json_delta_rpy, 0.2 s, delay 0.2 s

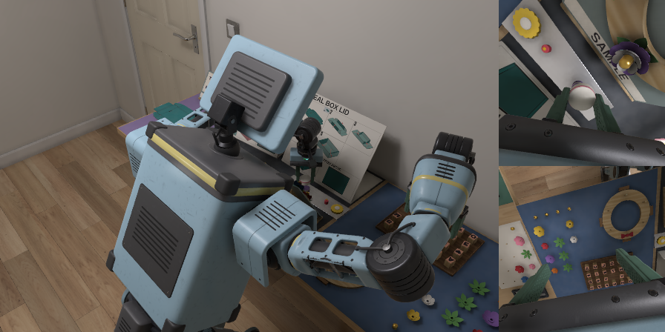R 378 -463 1127, 0 0 -100, 0 100 0, 110. L 504 52 873, 1 0 -100, -67 74 0, 40. Base. Camera -448 -772 1917, 51 60 -62, 75 -66 -3

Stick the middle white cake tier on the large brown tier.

{"left": {"position": {"x": -10.7, "y": 44.7, "z": 0.9}, "rotation": {"roll": -0.4, "pitch": 0.3, "yaw": -3.5}, "grip": 0.34}}
